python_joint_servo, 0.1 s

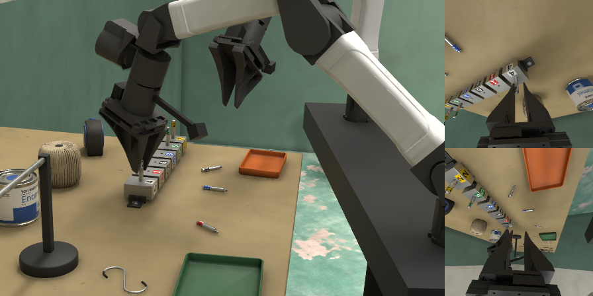R joints 30 -4 121 26 75 -20, 357 -96 143, 37 51 -77, -82 58 0, 24. L joints 29 51 57 52 88 -8, 516 53 63, 29 -19 -94, 59 80 2, 18. Camera 419 1121 461, -4 -95 -32, -100 2 4
right.servo_j([0.518, -0.064, 2.120, 0.447, 1.303, -0.348])
right.gripper.move(0.024)
left.servo_j([0.498, 0.886, 1.003, 0.901, 1.542, -0.135])
left.gripper.move(0.018)

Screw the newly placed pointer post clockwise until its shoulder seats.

left.servo_j([0.498, 0.885, 0.996, 0.920, 1.640, 0.288])
